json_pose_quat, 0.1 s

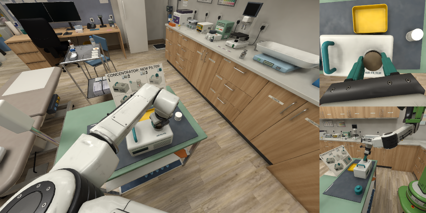R 798 13 169, 30 1 -95, 3 -100 0, 47. Camera 512 158 655, 59 -32 -74, -47 -88 0
{"arm": {"position": [0.798, 0.013, 0.169], "rotation": [0.001, -0.988, -0.017, -0.151], "gripper": 0.047}}

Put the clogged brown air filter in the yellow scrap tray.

{"arm": {"position": [0.797, 0.013, 0.175], "gripper": 0.037}}
